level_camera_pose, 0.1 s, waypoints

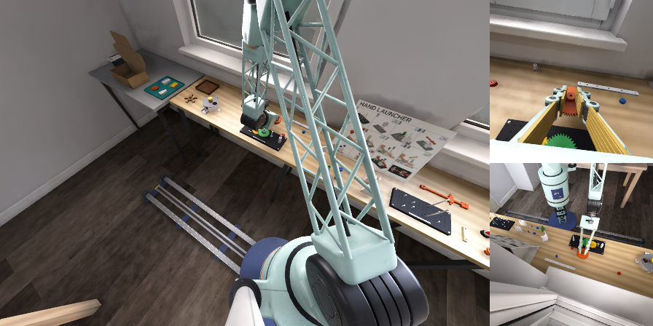R 186 713 808, 45 56 69, 84 0 -54, 23. Base. Camera 805, 0 84 54, 100 0 0
R547678452545556569584500446023 B500500500

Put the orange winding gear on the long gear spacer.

R542666427546556569583500445000
